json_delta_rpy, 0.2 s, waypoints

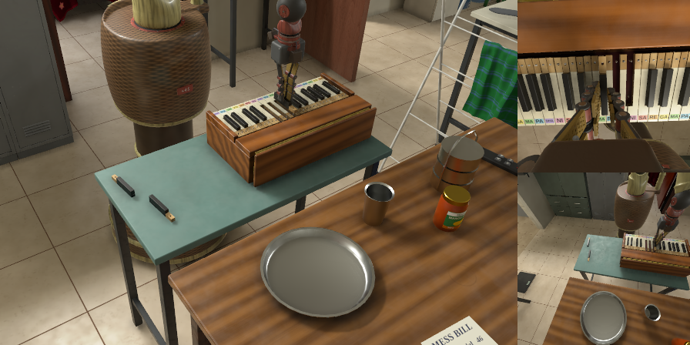R 520 180 157, 1 0 -100, -1 -100 0, 11. Base. Camera 1565 -721 975, -61 47 -64, 59 81 4

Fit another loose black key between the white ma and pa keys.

{"arm": {"position": {"x": 0.3, "y": -0.1, "z": -5.5}, "grip": 0.00}}
